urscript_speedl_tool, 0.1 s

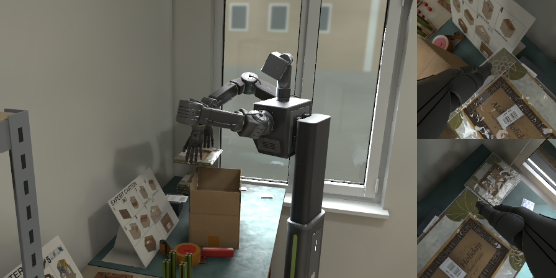R -30 564 1961, -24 77 -59, 14 62 77, 30, tips 58 74 73, 28 113 89, 5 120 94, -18 114 90, -40 96 78. L -55 564 1860, 8 77 63, 26 -62 74, 28, tips 51 -79 71, 27 -116 86, 4 -122 93, -18 -117 87, -40 -98 76. Base. Camera 1714, 1 26 96, 100 -2 0

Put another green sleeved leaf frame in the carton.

speedl(in_tool([0.000, 0.000, 0.000, 0.00, 0.00, 0.00]), a=5) # right
rq_move(208) # right
set_thumb([0.000, 0.000, 0.000]) # right
set_index([0.000, 0.000, 0.000]) # right
set_middle([0.000, 0.000, 0.000]) # right
set_ring([0.000, 0.000, 0.000]) # right
set_little([0.000, 0.000, 0.000]) # right
speedl(in_tool([0.000, 0.000, 0.000, 0.00, 0.00, 0.00]), a=5) # left
rq_move(215) # left
set_thumb([0.000, 0.000, 0.000]) # left
set_index([0.000, 0.000, 0.000]) # left
set_middle([0.000, 0.000, 0.000]) # left
set_ring([0.000, 0.000, 0.000]) # left
set_little([0.000, 0.000, 0.000]) # left
set_base([-0.021, 0.011, 0.03])
